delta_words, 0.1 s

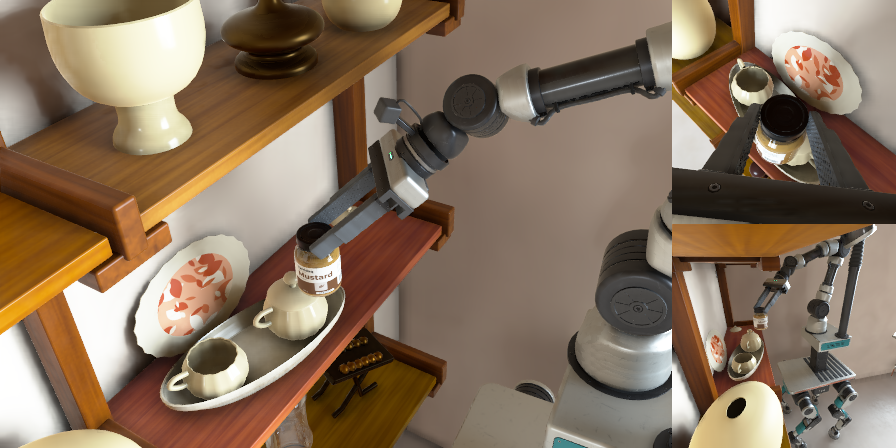R -56 557 758, -76 64 -4, -6 -1 100, 53. Camera 1826, -4 58 81, 100 6 0

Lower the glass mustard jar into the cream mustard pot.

R left 45 down 8 near 47 ccw 5 close 6
